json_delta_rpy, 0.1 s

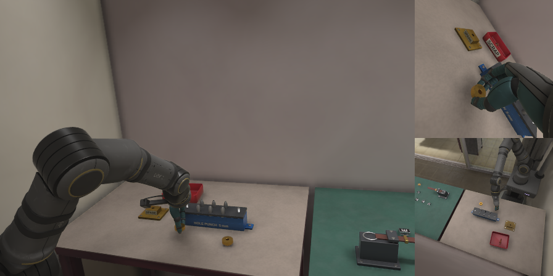R 454 -93 39, 0 0 -100, 91 41 0, 22, tips 13 23 105, 20 58 105, 6 57 105. Camera -260 -556 534, 86 43 -28, 42 -90 -8

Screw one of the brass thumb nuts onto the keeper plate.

{"arm": {"position": {"x": 16.4, "y": 4.1, "z": 11.0}, "rotation": {"roll": 0.0, "pitch": 0.0, "yaw": 4.9}, "grip": 0.10, "thumb": {"thumb_x": -0.9, "thumb_y": -2.7, "thumb_z": 1.1}, "index": {"index_x": 0.2, "index_y": 1.1, "index_z": 0.0}, "middle": {"middle_x": -0.7, "middle_y": 1.2, "middle_z": 0.6}}}
